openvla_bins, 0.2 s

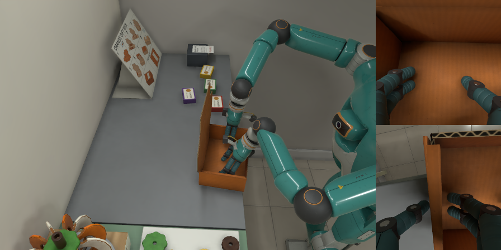R 164 43 1277, -11 73 68, -18 66 -73, 26, tips 0 -22 146, 12 21 146, -12 21 146. L 130 153 1166, -50 61 61, 19 -61 77, 70, tips 0 44 146, 12 -43 147, -12 -43 147. Base. Camera 920, 0 -74 -67

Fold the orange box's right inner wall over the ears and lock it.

128 112 114 128 128 128 54 128 128 128 128 128 128 128 128 128 128 128 128 128 128 128 112 128 128 128 128 128 128 128 128 128 128 128 128
